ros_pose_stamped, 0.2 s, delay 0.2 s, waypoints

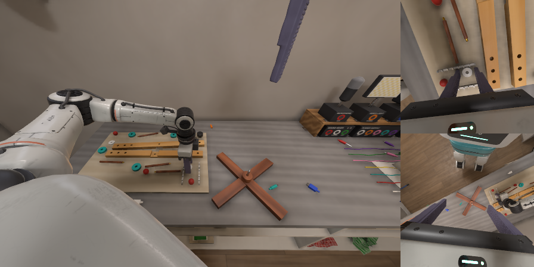R 372 7 474, 0 0 -100, 0 100 0, 128. L 411 307 24, 0 0 -100, 85 53 0, 44. Base. Head 36 40. Camera 139 49 530, 62 44 -64, 58 -81 0
right_pose: {position: {x: 0.3722, y: 0.0074, z: 0.4740}, orientation: {x: 0.000, y: 1.000, z: 0.000, w: 0.000}}
right_gripper: {position: 0.1280}
left_pose: {position: {x: 0.4108, y: 0.3068, z: 0.0240}, orientation: {x: -0.487, y: -0.873, z: 0.000, w: 0.001}}
left_gripper: {position: 0.0438}
base: {forward: 0.0000, left: 0.0000, turn_left: 0.000}
head: {pan: 0.620, tilt: 0.700}

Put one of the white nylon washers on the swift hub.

right_pose: {position: {x: 0.3723, y: 0.0074, z: 0.4739}, orientation: {x: 0.000, y: 1.000, z: 0.000, w: 0.000}}
left_pose: {position: {x: 0.4109, y: 0.3069, z: 0.0244}, orientation: {x: -0.487, y: -0.873, z: 0.000, w: 0.000}}
left_gripper: {position: 0.0209}
base: {forward: 0.0002, left: 0.0001, turn_left: 0.001}
head: {pan: 0.627, tilt: 0.700}
